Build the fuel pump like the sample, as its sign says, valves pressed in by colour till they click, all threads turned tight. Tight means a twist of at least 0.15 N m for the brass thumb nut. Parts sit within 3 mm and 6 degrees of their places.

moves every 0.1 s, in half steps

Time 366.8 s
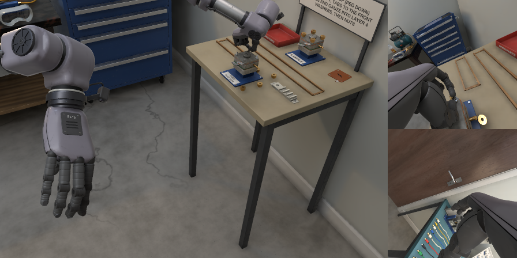C542 R443631349464587466556490417096t515488623i526605624m505606625r484606622l460602603e365603395 L553680562515599509561498421000t515466608i521446610m505456563r488457556l472460551e485604542

L500502498
hold
L502504500
hold
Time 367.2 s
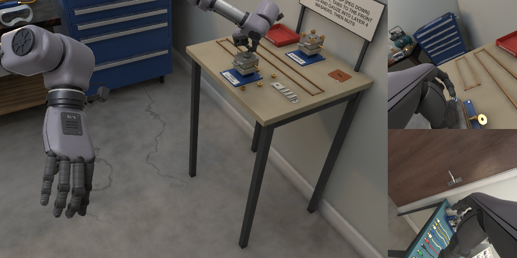C542 R443631349464587466556490417096t515488623i526605624m505606625r484606622l460602603e365603395 L553681562515599509561498421000t515466608i521446610m505456563r488457556l472460551e485604541

hold
hold
L502506500
L500510500
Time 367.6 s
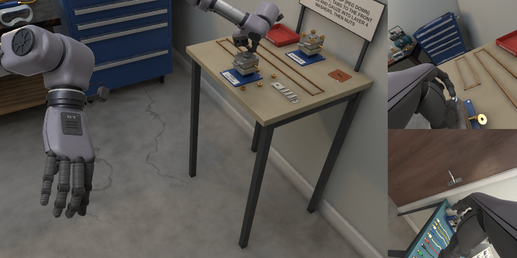C542 R443631349464587466556490417096t515488623i526605624m505606625r484606622l460602603e365603395 L553682562515599509561498421000t515466608i521446610m505456563r488457556l472460551e485604541

L500508500
hold
hold
hold
Lt501498499i500503498
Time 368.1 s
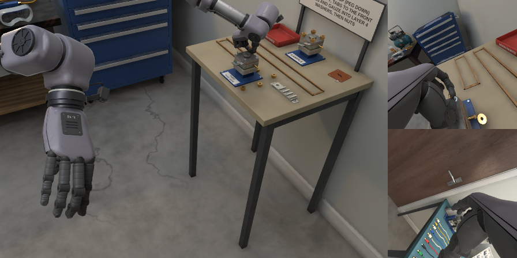C542 R443631349464587466556490417096t515488623i526605624m505606625r484606622l460602603e365603395 L553682562515598509561498421000t515466608i521446610m505456563r488457556l472460551e486604540

Lt499500500i500501500
Lt500501500i500499500
Lt500501500
Lt500502500i500498500
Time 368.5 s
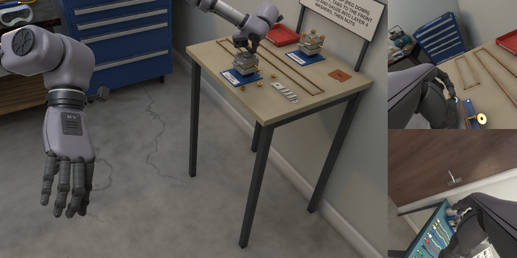C542 R443631349464587466556490417096t515488623i526605624m505606625r484606622l460602603e365603395 L553682562515598509561498421002t515467608i522445610m505456563r488457556l472460551e486604540

Lt501503500i501494500m500501504r500502504l500501503
Lt501501500m500502507r500501505l501502505
Lm500502507r500501505l501502506
Lt500499500i500499500m500500506r500501505l500501505
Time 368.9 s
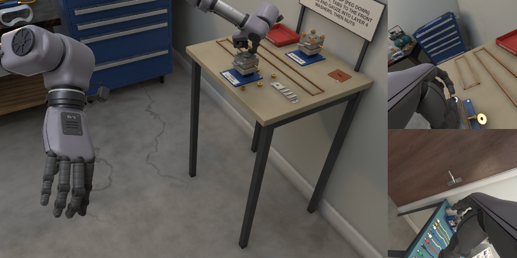C542 R443631349464587466556490417096t515488623i526605624m505606625r484606622l460602603e365603395 L553682562515599509561498421005t515468608i522440610m505458570r488458561l473462556e486604540

Lt500499500m500499505r500501505
Lr500501504l500500502
hold
L500496500
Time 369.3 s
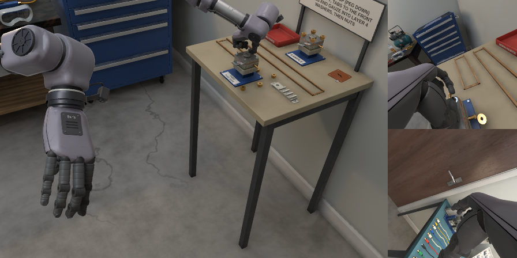C542 R443631349464587466556490417096t515488623i526605624m505606625r484606622l460602603e365603395 L553682562515599509561498421004t515467608i522440610m505457574r489460566l473462559e486604540

L500490500
L500478500
L500466500
L500464502
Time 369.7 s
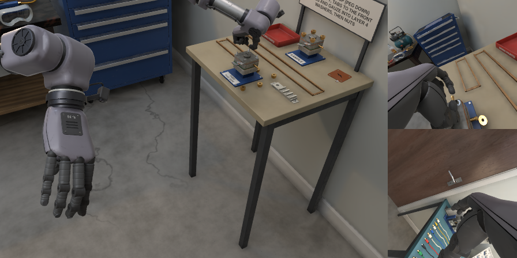C542 R443631349464587466556490417096t515488623i526605624m505606625r484606622l460602603e365603395 L553677562515598509561498421004t515467608i522440610m505457574r489460566l473462559e484604543

L500472500
L500482500
hold
hold
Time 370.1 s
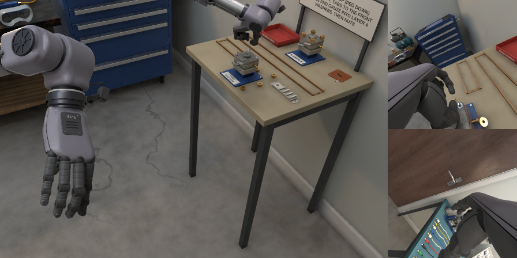C542 R443631349464587466556490417096t515488623i526605624m505606625r484606622l460602603e365603395 L553674562515598509561498421004t515467608i522440610m505457574r489460566l473462559e484603546

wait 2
Lt500503504i500495506m500500505
Lt499515513i501481515m500496523
Lt499532516i503465516m500473544
Lt500537511i503465509m500448545
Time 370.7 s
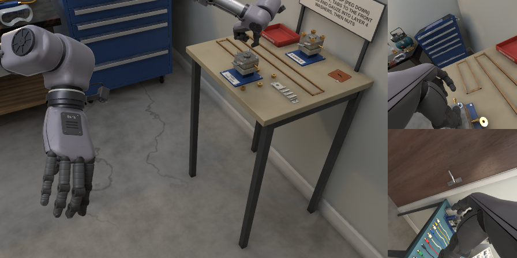C542 R443631349464587466556490417096t515488623i526605624m505606625r484606622l460602603e365603395 L553674562515599509561498421030t514481621i523420625m505453598r489460566l473462559e484603546

Lt501529503i502474500m500444528
Lt501517498m500463507
Lm500482499
Lt500503499m500493499
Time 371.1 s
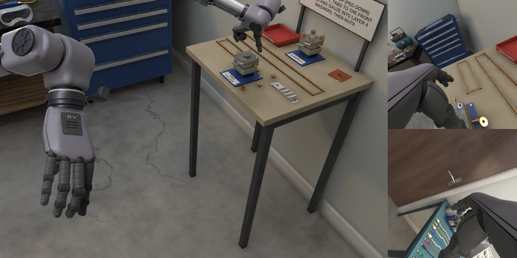C542 R443631349464587466556490417096t515488623i526605624m505606625r484606622l460602603e365603395 L553674562515599509561498421096t515511623i526397625m505398625r489460566l473462559e484603546

L500498500t500498500i500501500m500503500
L500488500t500494501i500505500m500509500
L500476500t500491501i499507500m500512500
L500470500t500490501i499508500m500512501
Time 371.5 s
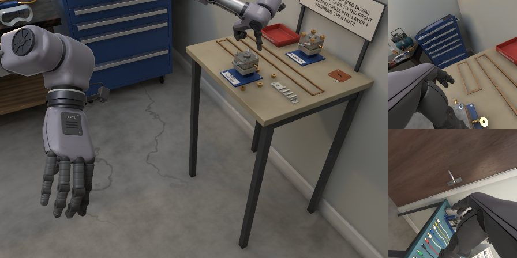C542 R443631349464587466556490417096t515488623i526605624m505606625r484606622l460602603e365603395 L553671562515598509561498421089t515506624i525402626m505403625r489460566l473462559e483602547

L500472500t500489500i499509499m500511500
L500484502t500489500i499510500m500512500
Lt500489500i499510500m500511500
L500500500t500489500i499510500m500511500
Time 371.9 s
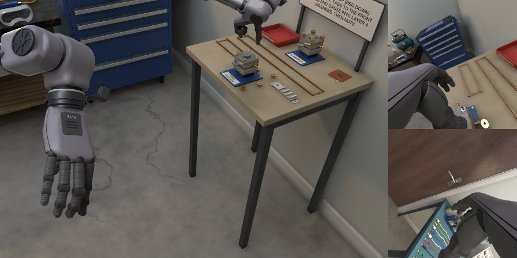C542 R443631349464587466556490417096t515488623i526605624m505606625r484606622l460602603e365603395 L553668563515598509561498421066t515495624i524413625m505416625r489460566l473462559e483601550

Lt500488500i499511500m500511500
Lt500489500i499511500m500511500
Lt500490500i499511500m500505500
Lt500490500i499506500m500505500
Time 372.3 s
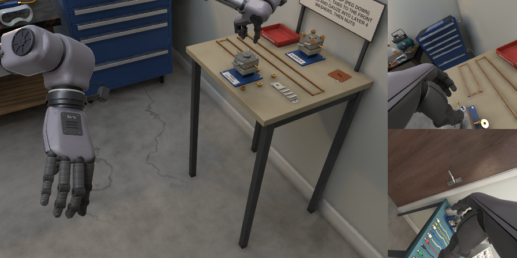C542 R443631349464587466556490417096t515488623i526605624m505606625r484606622l460602603e365603395 L553668562515599509561498421037t515480624i523427626m505430625r489460566l473462559e483601550

Lt500497500i499506500m500504500 B503505500
Lt500497500m500503500 B509516500
Lm500501500 B515527501
Lt500493499i500504499m500502499r500500499l500500499 B518532501
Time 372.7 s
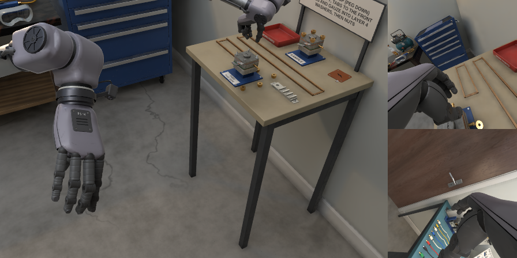C542 R449631352464587466556490418096t515488623i526605624m505606625r484606622l460602603e371603398 L558668566515598509561498421027t515475624i522433626m505433625r489460566l473462559e489602553

Lt500498500i500501500m500501500r500500501l500500501 B515526500
B508514500
Lr500500501l500500501
Li500499500m500499500
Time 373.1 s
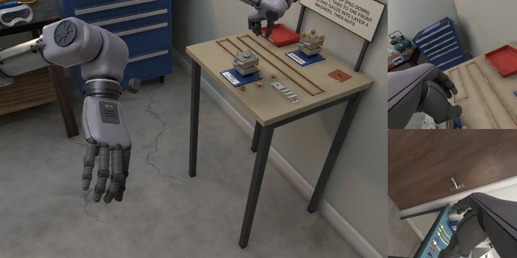C542 R456631357464587466556490418096t515488623i526605624m505606625r484606622l460602603e378604402 L566667570515599509561498421024t515473624i522434626m505434625r489460566l473462560e496601557

hold
hold
hold
hold
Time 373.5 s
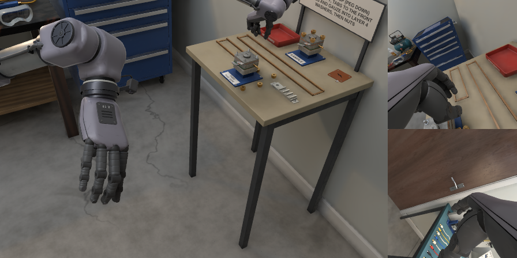C542 R456631356464587466556490418096t515488623i526605624m505606625r484606622l460602603e378603402 L565668570515599509561498421025t515473624i522433626m505433625r489460566l473462560e495601557

L500500496500508500500
L499500490500520502500
L498500478498540504500
L498500470498556504500
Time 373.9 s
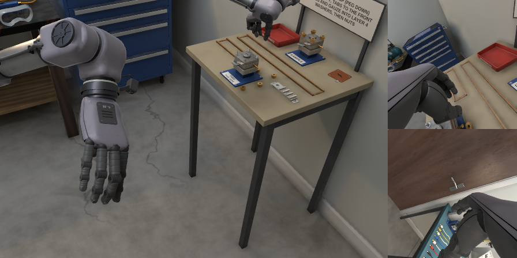C542 R456631356464587466556490418096t515488623i526605624m505606625r484606622l460602603e378603402 L565667566514599505544498410025t515473624i522433626m505433625r489460566l473462560e492602557

L497500466498566504500
L497502462498572504500
L499500460500574504500
L499500460500572506500
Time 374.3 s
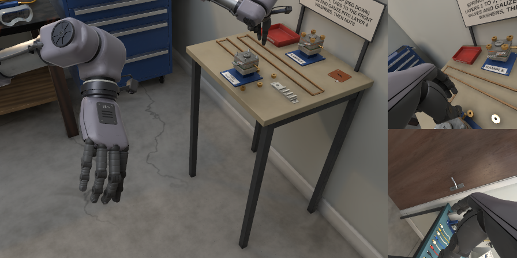C542 R456631356464587466556490418096t515488623i526605624m505606625r484606622l460602603e378603402 L565668558511599498494499400025t515473624i522433626m505433625r489460566l473462560e482604558

L499500460500574506500
L499500460502576504500
L497504460502574504500
L497510460502572504500
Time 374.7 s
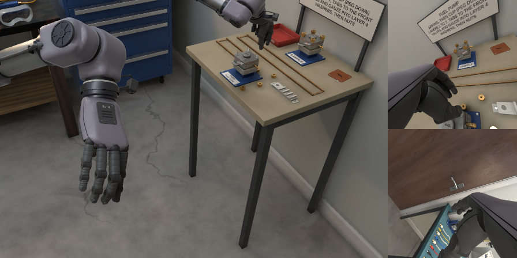C542 R456631356464587466556490418096t515488623i526605624m505606625r484606622l460602603e378603402 L564668550505600495443499418025t515473624i522433626m505433625r489460566l473462560e473604561

L499518460502574504500
L499530460504574504500
L499544460504574502500
L497554460504572502500
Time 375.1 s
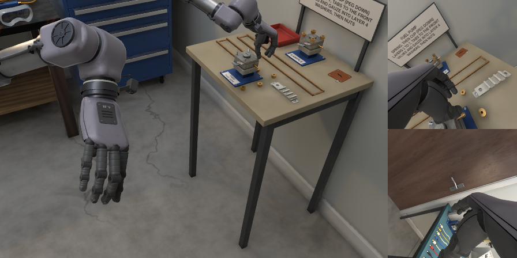C542 R456631356464587466556490418096t515488623i526605624m505606625r484606622l460602603e378603402 L564674542501600497412500453025t515473624i522433626m505433625r489460566l473462560e468604562

L497560462504570502500
L499562464502564500500
L500548474502546500500
L499530484500528500500
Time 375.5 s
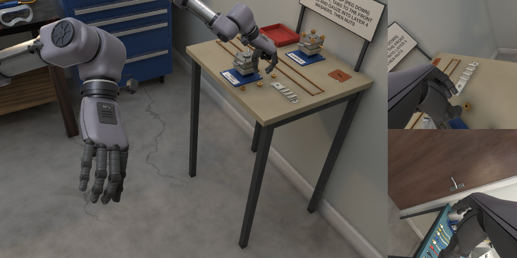C542 R456631356464587465556490418096t515488623i526605624m505606625r484606622l460602603e378603402 L564686534500600500400500498025t515473624i522433626m505433625r489460566l473462560e468606558

L499514492500514500500
hold
hold
hold
L500516502
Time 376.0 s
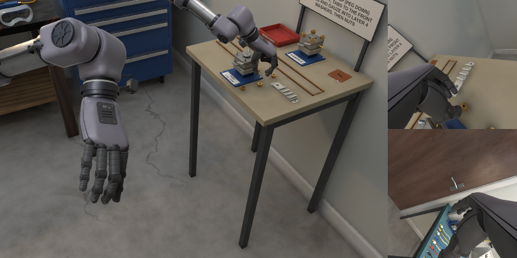C542 R456631356464587466556490418096t515488623i526605624m505606625r484606622l460602603e378603402 L564687534500600500400500502025t515473624i522433626m505433625r489460566l473462560e468606557

L500532500
L500548498
L500554498
L498544500
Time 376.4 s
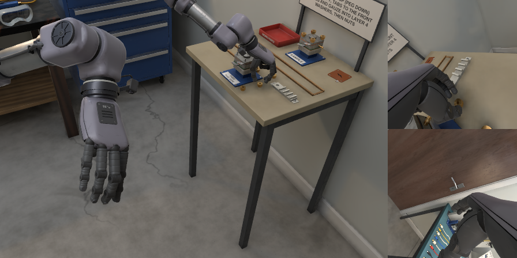C542 R456631356464587465556490418096t515488623i526605624m505606625r484606622l460602603e378603402 L564696534500600500400500502025t515473624i522433626m505433625r489460566l473462560e471608552

L498528500
L500512500
hold
L500500502
hold
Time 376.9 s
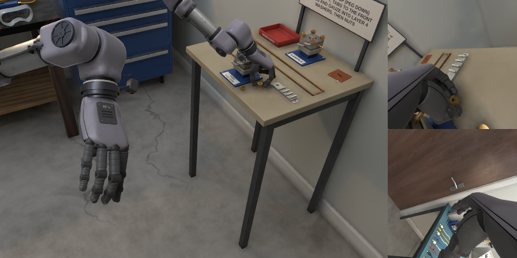C542 R456631356464587466556490418096t515488623i526605624m505606625r484606622l460602603e378603402 L563700534500600500400500502025t515473624i522433626m505433625r489460566l473462560e472609550

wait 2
Lt500496500i500504500m500503500
Lt500495500i499506500m500504500
Lt500495500m500505500
Lt500495500i499506500m500505500
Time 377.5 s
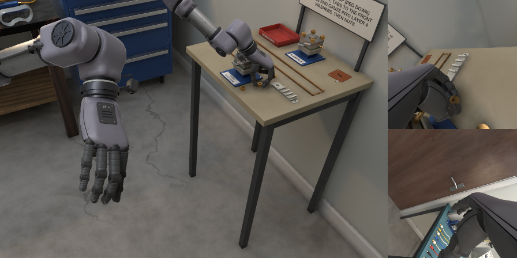C542 R456631356464587466556490418096t515488623i526605624m505606625r484606622l460602603e378603402 L563700534500600500400500502016t515469625i522438626m505438625r489460566l473462560e472609550

Lt499500500i500502500m500505500
Lm500505500
Lt500494498i500504498m500501499
Lt502486496i499507498m500502498r500500497l500500498
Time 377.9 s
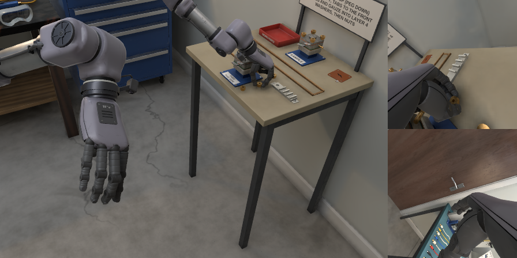C542 R456631356464587466556490418096t515488623i526605624m505606625r484606622l460602603e378603402 L563700534500600500400500502014t515469625i522440625m505440625r489460566l473462560e472609550

Lt502484496i499507498m500503498
Lt502486496r500500497l500500497
Lt501488497i499508498m500505498r500500497
Li499509497r500500497l500500498
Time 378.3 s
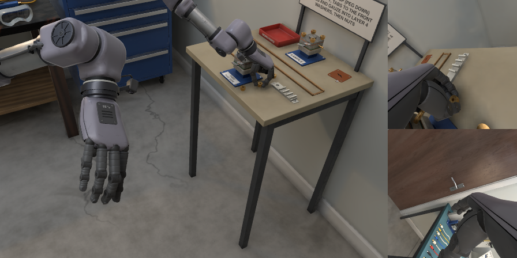C542 R456631356464587466556490418096t515488623i526605624m505606625r484606622l460602603e378603402 L563700534500600500400500502012t515466624i522440626m505440625r489459562l473462557e472609550

Ll500500498
Lr500500497l500500498
hold
Li499507497r500499497l500499498
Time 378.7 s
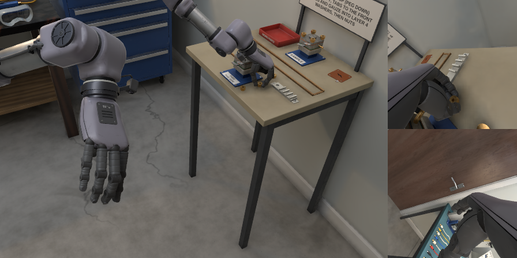C542 R456631356464587466556490418096t515488623i526605624m505606625r484606622l460602603e378603402 L563700534500600500400500502012t515467625i522441626m505440625r488459559l473462555e472609550

L500496500
L500488500t502487496m500505498r500499498l500499498
L500472500i499508498r500499498l500499498
L500452502
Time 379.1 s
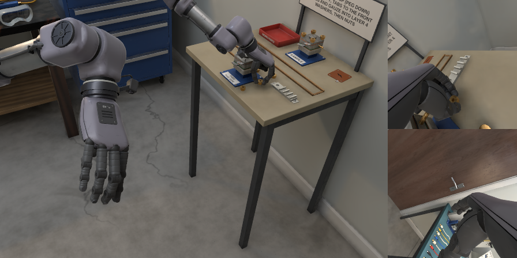C542 R456631356464587466556490418096t515488623i526605624m505606625r484606622l460602603e378603402 L563697534500600500400500502012t515467624i522440625m505440625r488458557l473461552e471608551

L498432502498496500500r500499499
L496410502498492500500t501485495i499510497m500506498l500499499
L492406505500488500500m500506497
L489416509500480500500t501483494i499510496m500507497
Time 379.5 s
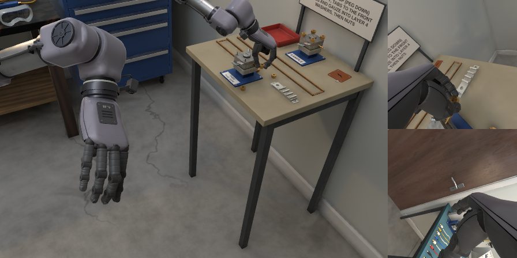C542 R456631356464587466556490418096t515488623i526605624m505606625r484606622l460602603e378603401 L562678535500600500400500495011t515467624i522440626m505440625r488457556l472460551e466604562

L481434512500468500500
L473458516500454500500
L466478521500442500500
L462492525500434500500
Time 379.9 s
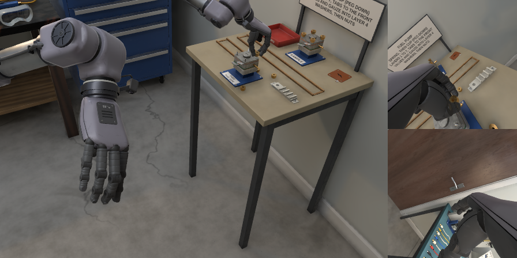C542 R456631356464587466556490418096t515488623i526605624m505606625r484606622l460602603e378603402 L556669539501600499408500461011t515466624i522440625m505440625r488457556l472460551e461602564

L464504525500434502500
L464512523500438502500
L473520518502452500500
L483524511502470500500t502487495i499509497m500506497
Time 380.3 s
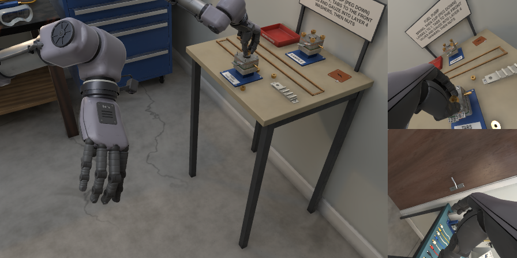C542 R456631356464587466556490418096t515488623i526605624m505606625r484606622l460602603e378603402 L550672543501600500431500428011t515466624i522440625m505440625r488457556l472460551e458605558

L492520505500484500500t501488496i499508497m500505498
L496510502500494502500t501489497
Li499507498m500504499
hold
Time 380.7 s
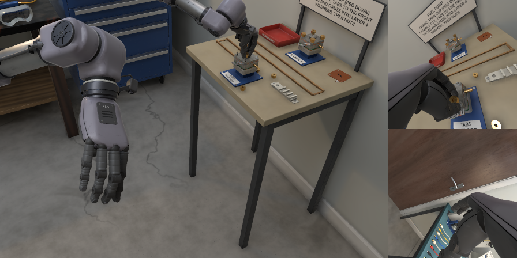C542 R456631356464587466556490418096t515488623i526605624m505606625r484606622l460602603e378603402 L549674544500600500434500425012t515467624i522440625m505440625r488457556l472460551e459606556

hold
L502504500500500498500
L502506500498500498500
L500506498
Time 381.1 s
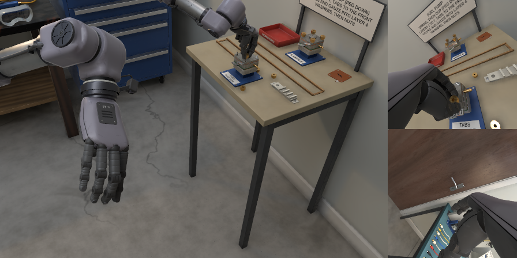C542 R456631356464587466556490418096t515488623i526605624m505606625r484606622l460602603e378603402 L549675544501600499434499425012t515467624i522440626m505440625r488457556l472460551e459606556

L500504500498500498500
L500504500
L500504502500500500500
hold
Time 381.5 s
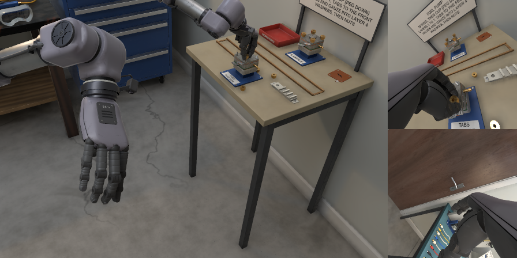C542 R456631356464587466556490418096t515488623i526605624m505606625r484606622l460602603e378603402 L549676544501600498434499425012t515467624i522440626m505440625r488457556l472460551e458606556

L500502500
L498502500
L498502500
L500502498
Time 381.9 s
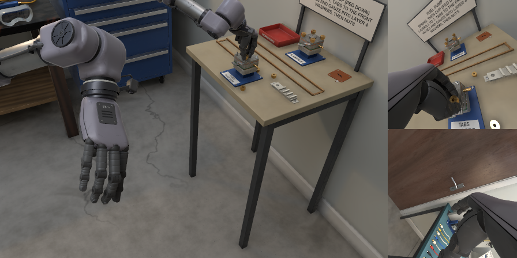C542 R456631356464587466556490418096t515488623i526605624m505606625r484606622l460602603e378603402 L549676544501600498434499425012t515467624i522440626m505440625r488457556l472460551e458606556

L500502498
L502502498
L502502500
hold
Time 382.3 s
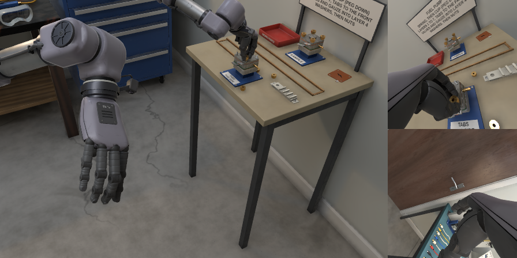C542 R456631356464587466556490418096t515488623i526605624m505606625r484606622l460602603e378603402 L549677543501600498434499425012t515467624i522440626m505440625r488457556l472460551e459606555

hold
L500502500
L500504500
L500504500
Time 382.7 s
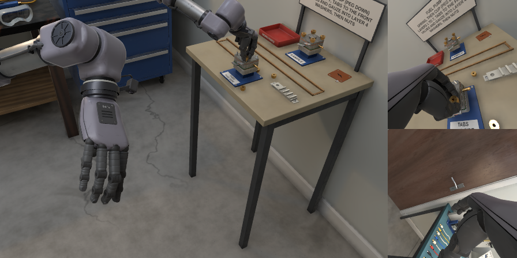C542 R456631356464587466556490418096t515488623i526605624m505606625r484606622l460602603e378603402 L549677544501600498434499425012t515467624i522441626m505440625r488457556l472460551e459606555

L500504500500502500500m500505497
L500502500502516500500
L500502500504536502500t502487496m500506497
L500502500502568502500t502488496m500505498
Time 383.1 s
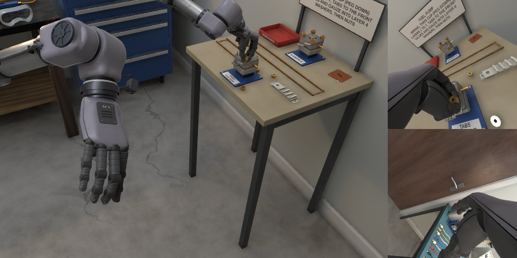C542 R456631356464587466556490418096t515488623i526605624m505606625r484606622l460602603e378603402 L549677544500600500425500434012t515467624i521441625m505440624r488457556l472460551e457605557

L500502500500596500500
L498502500498614500500t501486496i499507498m500506498
L498502500498614500500t501484495i499508497
L498500500498600500500t501483494
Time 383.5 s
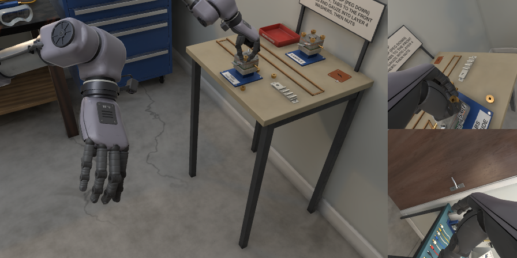C542 R456631356464587466556490418096t515488623i526605624m505606625r484606622l460602603e378603401 L548678544500600500401500512011t516467624i521442625m505441624r488457556l472460551e457594575

L500500502498586498500
L500500502498578500500m500506497
L500500502500574500500
L500502502500572500500
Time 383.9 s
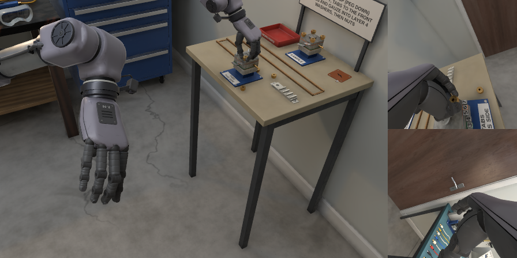C542 R456631356464587466556490418096t515488623i526605624m505606625r484606622l460602603e378603401 L548678544500600500422500563011t516467624i521441625m505441624r488457556l472460551e466585585

L500502502500572500500
L500502502500574502500
L500502502500576502500
L502500502500582502500t499484495i499510497m500506498
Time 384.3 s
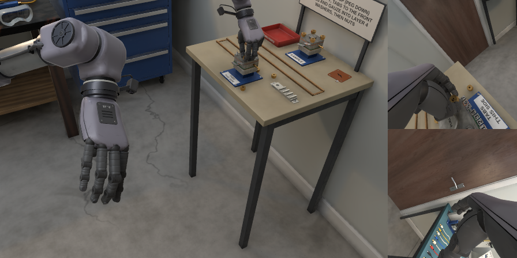C542 R456631356464587466556490418096t515488623i526605624m505606625r484606622l460602603e378603402 L548678544501600500466500594011t517466624i522441625m505441624r488457556l472460551e481579590

L502500500500592502500
L502500502500606502500
L502500502500614502500
L502502500500616502500
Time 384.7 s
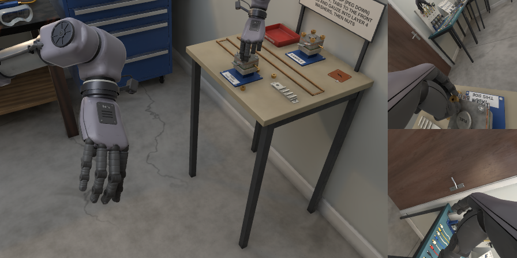C542 R456631356464587465556490418096t515488623i526605624m505606625r484606622l460602603e378604402 L548678544501600500531500595011t516466624i522441626m505440625r488457556l472460551e492586581

L502502500500614502500
L502502500502618502500
L502502500502616502500
L502500498504612502500
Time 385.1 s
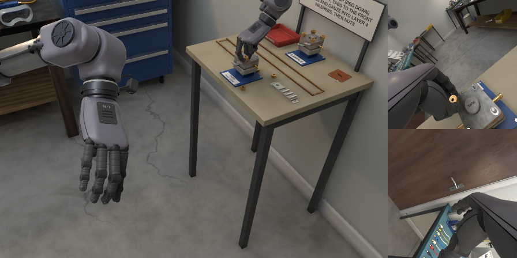C542 R456631356464587465556490418096t515488623i526605624m505606625r484606622l460602603e378604402 L549678545501600499591500541011t515466624i522441626m505440625r488457556l472460551e500597562

L502500498504580502500
L502500498502532502500
L500500498502508502500
hold
